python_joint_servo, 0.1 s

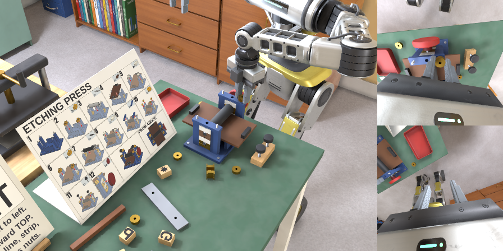R joints 134 55 -101 119 -56 100 -115, 323 -209 1142, 0 0 -100, -1 -100 0, 48. L joints 107 38 -104 123 -80 80 79, 342 110 972, 0 0 -100, 8 100 0, 23. Torso joints 407. Base. Camera 1111 743 1761, -48 -55 -68, -75 66 0
right.servo_j([2.337, 0.966, -1.761, 2.071, -0.972, 1.752, -2.014])
right.gripper.move(0.048)
left.servo_j([1.874, 0.659, -1.824, 2.152, -1.403, 1.389, 1.370])
left.gripper.move(0.023)
torso.move(0.407)
base.move(0.000, 0.000, 0.000)

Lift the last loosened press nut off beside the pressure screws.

right.servo_j([2.339, 0.964, -1.760, 2.068, -0.970, 1.754, -2.014])
left.servo_j([1.915, 0.652, -1.860, 2.151, -1.380, 1.362, 1.878])
left.gripper.move(0.000)
torso.move(0.406)
